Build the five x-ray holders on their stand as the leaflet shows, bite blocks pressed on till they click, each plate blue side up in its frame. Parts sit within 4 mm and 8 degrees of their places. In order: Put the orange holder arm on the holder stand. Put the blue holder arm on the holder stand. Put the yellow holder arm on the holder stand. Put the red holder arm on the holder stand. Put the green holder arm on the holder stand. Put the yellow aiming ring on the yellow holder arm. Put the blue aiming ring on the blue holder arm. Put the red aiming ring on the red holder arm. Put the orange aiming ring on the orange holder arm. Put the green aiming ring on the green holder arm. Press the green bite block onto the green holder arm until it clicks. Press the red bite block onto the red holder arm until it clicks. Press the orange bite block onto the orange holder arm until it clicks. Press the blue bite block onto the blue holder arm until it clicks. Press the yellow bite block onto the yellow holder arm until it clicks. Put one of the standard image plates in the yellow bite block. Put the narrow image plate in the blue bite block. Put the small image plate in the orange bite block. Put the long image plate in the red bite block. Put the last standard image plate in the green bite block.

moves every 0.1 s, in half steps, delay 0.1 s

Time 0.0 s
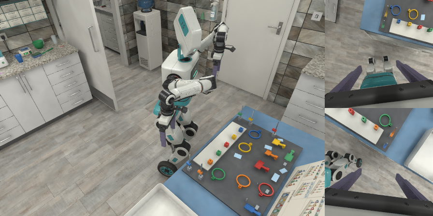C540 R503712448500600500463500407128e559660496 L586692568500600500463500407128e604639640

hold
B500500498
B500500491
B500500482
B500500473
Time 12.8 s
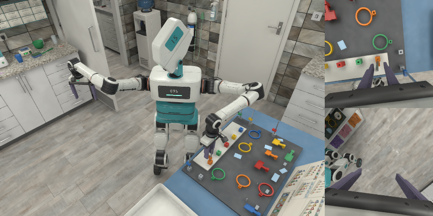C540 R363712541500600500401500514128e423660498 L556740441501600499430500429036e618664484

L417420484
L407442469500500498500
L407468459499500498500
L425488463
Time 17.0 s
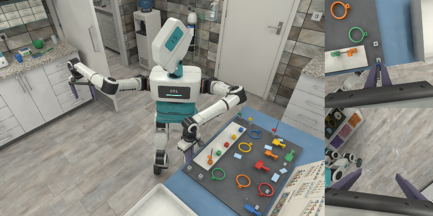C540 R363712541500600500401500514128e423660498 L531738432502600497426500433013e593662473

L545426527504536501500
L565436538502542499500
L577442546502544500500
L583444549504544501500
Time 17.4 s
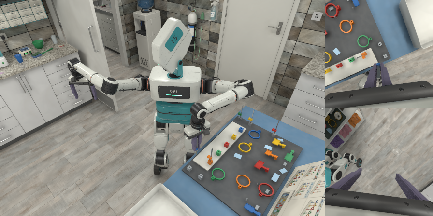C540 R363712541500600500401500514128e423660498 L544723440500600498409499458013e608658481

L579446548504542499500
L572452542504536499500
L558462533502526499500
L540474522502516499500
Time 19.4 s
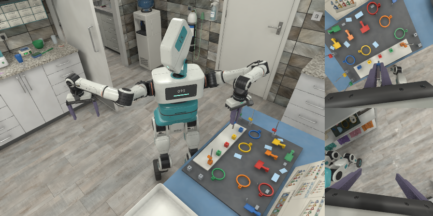C540 R382712485500600500403500477128e453660467 L600711475500600500412500452013e642659536

B500500572
B500500566
B500500559
B500500550
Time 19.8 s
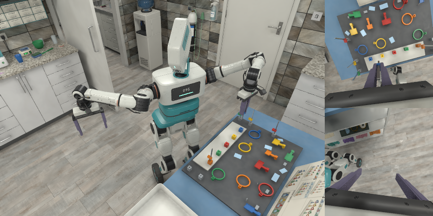C540 R401712458500600500410500457128e474660456 L617711494500600500424499435013e645659562

R500500502 B500500540
B500500528
R498500501 L498500500 B500500515
R496500501 L497500497
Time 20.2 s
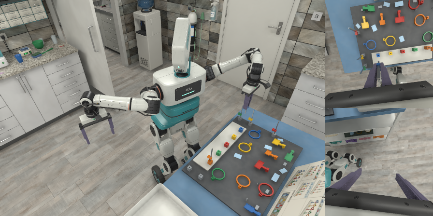C540 R410712449500600500414500449128e483660453 L622711503500600500430499428013e645659572

hold
hold
hold
L502500500
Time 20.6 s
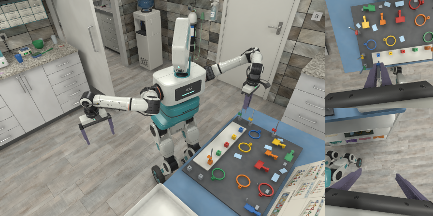C540 R410712449500600500414500449128e483660452 L622711502500600500430500428013e644659573

hold
hold
L500514500
L500532500
L502548500
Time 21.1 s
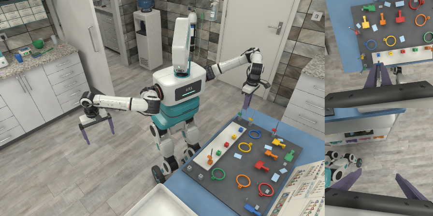C540 R410712449500600500414500449128e484660452 L622713502500600500430500428013e645660573

L502558500
L500568500
L500574500e510522502
L500576500
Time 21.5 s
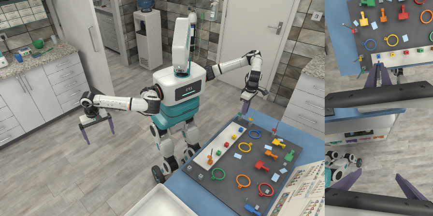C540 R410712449500600500414500449128e484660452 L622726502500600500430500428013e648666573

L500572500
L500556500
L500534500
L500514500
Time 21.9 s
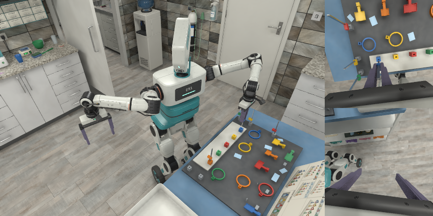C540 R410712449500600500414500449128e484660452 L622740502500600500430500428013e649670573

L500504500
hold
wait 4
L500498498
hold
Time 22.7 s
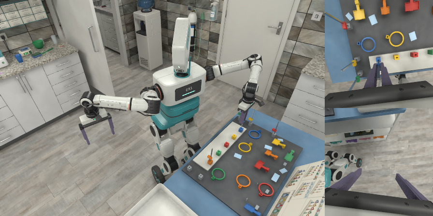C540 R410712449500600500414500449128e484660452 L622741502500600500430500428013e649670573

hold
hold
L500508502
L501518502500500498500
L501522502
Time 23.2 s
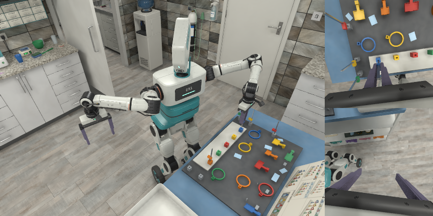C540 R410712449500600500414500449128e484660452 L622743502500600500430500428013e650671572

L500524500
L500526500
L500530500e500502498
L500526500e500502498
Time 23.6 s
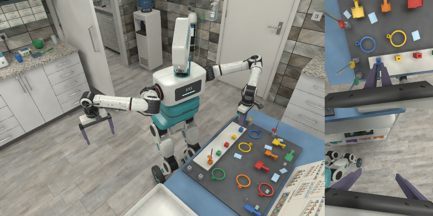C540 R410712449500600500414500449128e484660452 L623748503500600500430501428013e650673572

L500516500
L500508500
hold
hold
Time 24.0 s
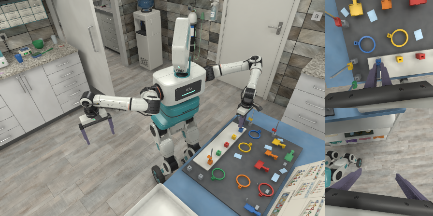C540 R410712449500600500414500449128e484660452 L622751503501600500430501428013e650673571

L500506500500500502523
hold
hold
hold
hold
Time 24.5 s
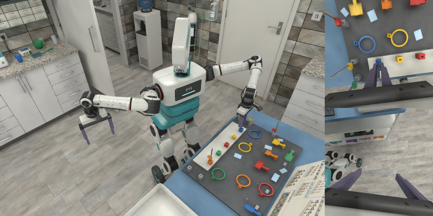C540 R410712449500600500414500449128e484660452 L623751503500600500430500428021e650673572

L500500500
L500496502
L494486507
L488472514
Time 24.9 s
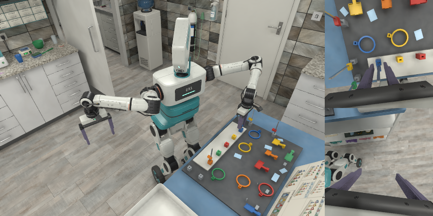C540 R410712449500600500414500449128e484660452 L622751503500600500430500428036e650673572

L484448525500500498500
L483428537
L498422543498500500500
L523430543e497490555
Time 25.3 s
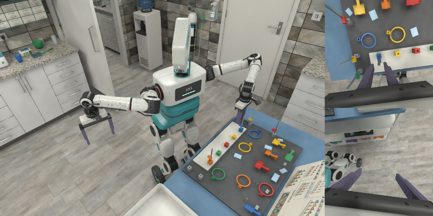C540 R410712449500600500414500449128e484660452 L619738509501600499430500428036e650670580

L556444540500500498500
L580460534
L586478527
L580490519500500498500
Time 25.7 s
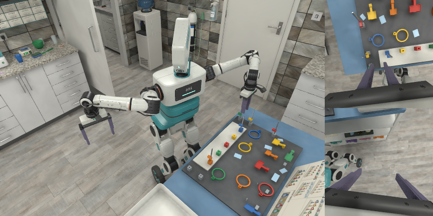C540 R410712449500600500414500449128e483660452 L632727517502600498430500428036e650673591

L559496512
L535500507
L518500502
hold
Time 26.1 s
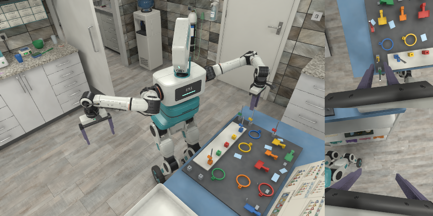C540 R410712449500600500414500449128e483660452 L643726520502600498430500428036e650675594

hold
hold
L500518498
L500538498e501504504
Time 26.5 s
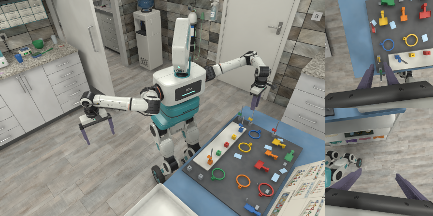C540 R410712449500600500414500449128e483660452 L644727520503600498430501428036e650675594

L500558500
L500568500
L500574500
L500570498
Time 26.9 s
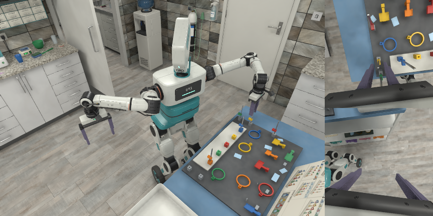C540 R410712449500600500414500449128e484660452 L644740520503600499430501428036e651678595

L502556499
L500540500
L500530500
L500524500
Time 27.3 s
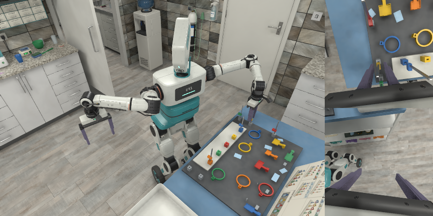C540 R410712449500600500414500449128e484660452 L644752519503600499430501428036e652682595

L500514500
hold
hold
hold
L500500500500500502464
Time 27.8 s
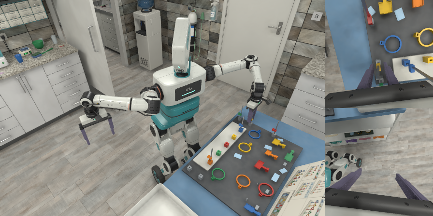C540 R410712449500600500414500449128e484660452 L644754519503600498430501428036e652683595

hold
hold
hold
hold
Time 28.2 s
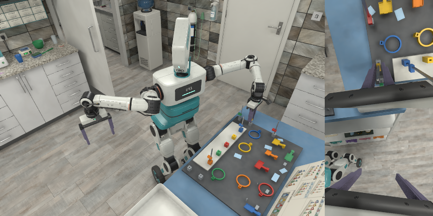C540 R410712449500600500414500449128e484660452 L644754519502600498430500428013e652683595

hold
L500492500
L500476500
L500448500e496480499
L500418498
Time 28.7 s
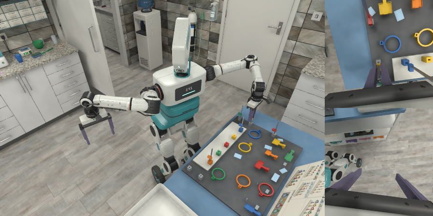C540 R410712449500600500414500449128e484660452 L644750520502600498430500428013e652681596

L499398498
L495392497502500500500
L486396488
L472404473e488444458
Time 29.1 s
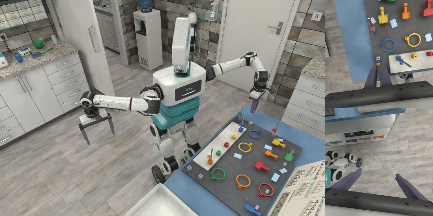C540 R410712449500600500414500449128e484660452 L643728519502600498430500428013e650674592

L453422458502500500500
L436444443
L426470433
L421494427500500502500e478462423
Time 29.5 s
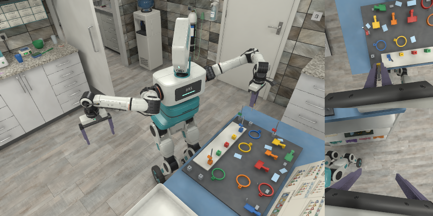C540 R410712449500600500414500449128e484660452 L632713509502600500430501428013e646662578

L419514427e475470424
L422532432500500502500e475484424
L432554440e482500432
L446578450e489514442
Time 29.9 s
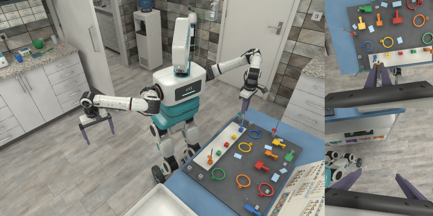C540 R410712449500600500414500449128e484660452 L614717493501600501430501428013e641658561

L463590466e498524456
L478592480e505530472
L490578491e508528485
L499554498e508520494
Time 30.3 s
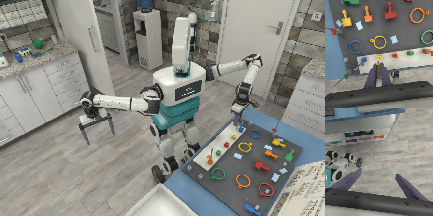C540 R410712449500600500414500449128e484660452 L607736487501600500430501428013e641663553

L500530500
hold
hold
hold
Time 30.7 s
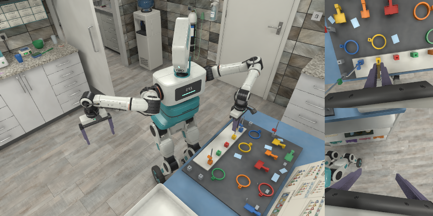C540 R410712449500600500414500449128e484660452 L607742487501600500430500428013e642665553

L502508500501500502500
L504516501
L504522501
L500522500
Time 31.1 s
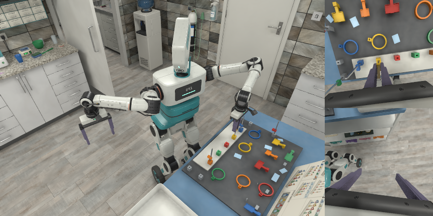C540 R410712449500600500414500449128e484660452 L607745487499600500430500428013e642667552

L500526500
L500528500
L500524500
L500516500
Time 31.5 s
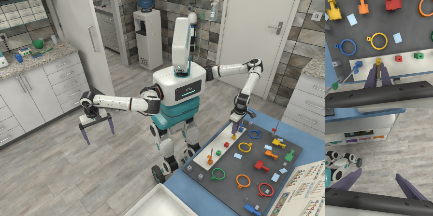C540 R410712449500600500414500449128e484660452 L607750487499600500430500428013e643669552

L500508500
hold
hold
L500502500500500500523
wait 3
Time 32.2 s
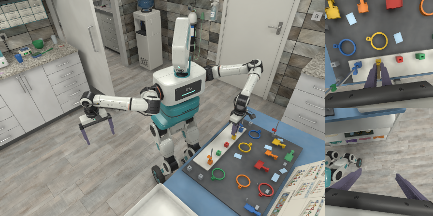C540 R410712449500600500414500449128e484660452 L607751487499600500430500428021e643669551

hold
L500500500
L505494497
L511482490
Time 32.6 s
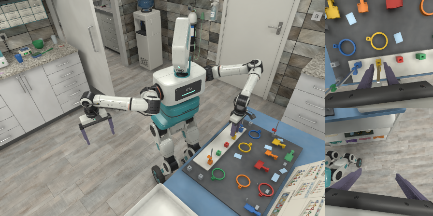C540 R410712449500600500414500449128e484660452 L608751487499600500430500428036e643669551

L523462483
L539442474e493478504
L559436475498500500500
L577442482499500498500
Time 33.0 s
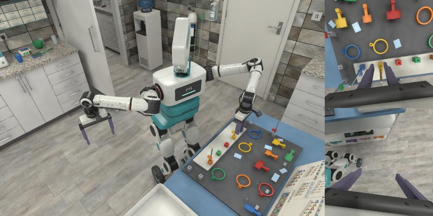C540 R410712449500600500414500449128e484660452 L614741482499600500430500428036e642667552

L591462497
L602486512
L607510526499500498500
L604528538e523522549
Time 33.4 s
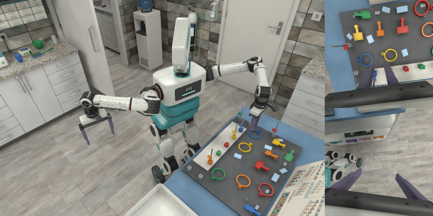C540 R410712449500600500414500449128e484660452 L638736484500600499430499428036e646669559

L599538542499500498500e521522548
L597540542
L591540541
L580534536
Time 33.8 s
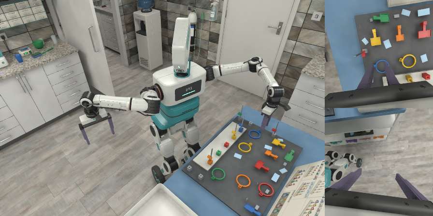C540 R410712449500600500414500449128e483660452 L659744493500600498430499428036e650675569

L559526527
L539516518499500498500
L520508509
L507502504
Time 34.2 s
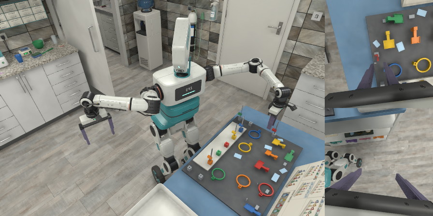C540 R410712449500600500414500449128e484660452 L668748497501600498430499429036e651678572

L502500500
hold
hold
L506506493500500498500
L511514488
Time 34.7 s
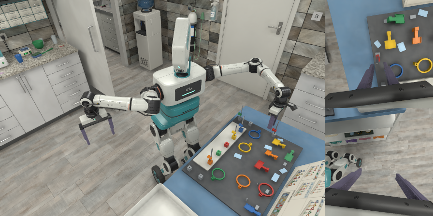C540 R410712449500600500414500449128e484660452 L669749497502600498430500428036e651678572

L519520482
L522522479500500498500
L517520481
L511514488
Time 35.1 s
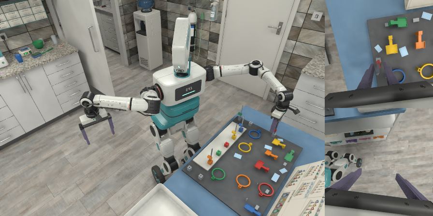C540 R410712449500600500414500449128e484660452 L673753493503600498430501428036e651679568

hold
hold
L500500500
hold
L500500500500500500464
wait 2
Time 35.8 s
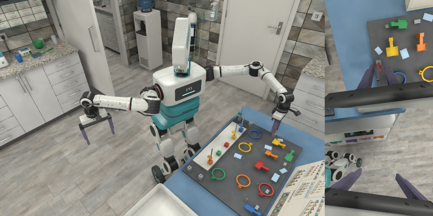C540 R410712449500600500414500449128e484660452 L674754492503600498430501428036e651680566

hold
hold
hold
L500498500
L500484500
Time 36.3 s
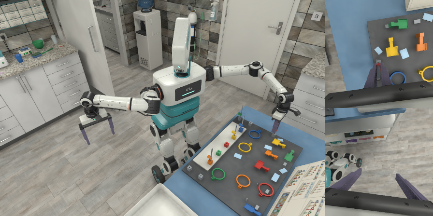C540 R410712449500600500414500449128e484660452 L674754492503600498430501428013e651680566

L500466500e496482499
L500438500e492468498
L496418499
L486424497
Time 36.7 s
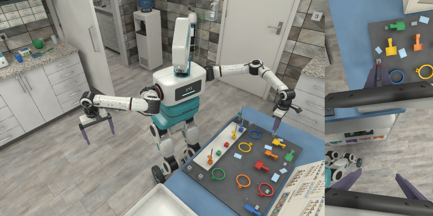C540 R410712449500600500414500449128e484660452 L674744492503600498430501428013e649674566

L473444491
L448472485502500500500
L423492479
L407506475501500502500
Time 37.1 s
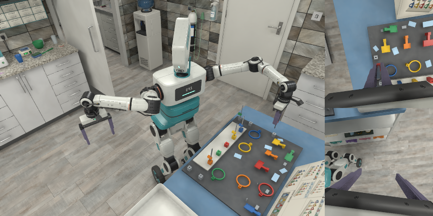C540 R410712449500600500414500449128e484660452 L665734490503600499430501428013e648671564

L399510474
L396512473e488486474
L396510473
L397510473501500502500
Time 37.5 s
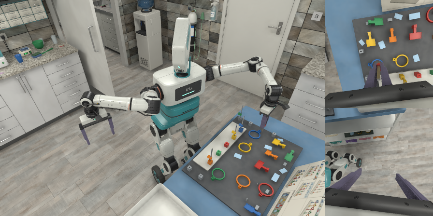C540 R410712449500600500414500449128e484660452 L643736484502600499430501428013e645668559

L397510473
L398510471
L397510473500500502500e472486454
L397512473e467486451
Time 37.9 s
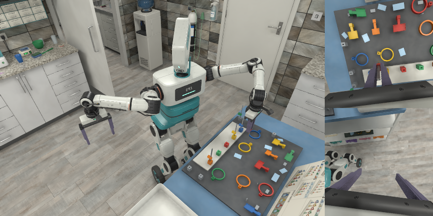C540 R410712449500600500414500449128e484660452 L623738479502600500430501428013e642667551

L397510473e463490448
L405510475e463494450
L417508478500500502500e466496455
L440506483e475500467
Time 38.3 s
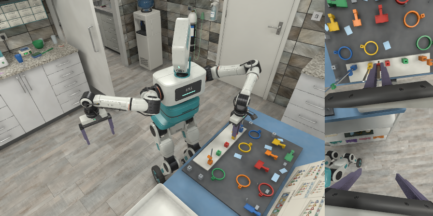C540 R410712449500600500414500449128e484660452 L601740473502600500430501428013e634664540

L465504490e484500482
L484502496
hold
L500498500
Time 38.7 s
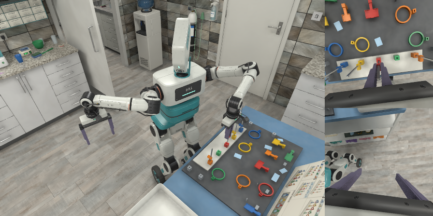C540 R410712449500600500414500449128e484660452 L592741471501600500430501428013e629664535

hold
L502500500
L502508500
L502516500500500502500
L500522500
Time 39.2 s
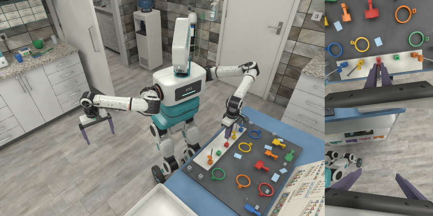C540 R410712449500600500414500449128e484660452 L592742471501600500430500428013e630665535

L500524500
L500526500
L500528500
L500524500
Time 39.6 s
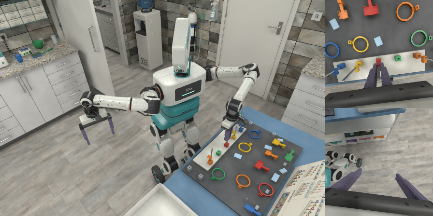C540 R410712449500600500414500449128e484660452 L592748471500600500430500428013e631668534

L500518500
hold
L500502500
hold
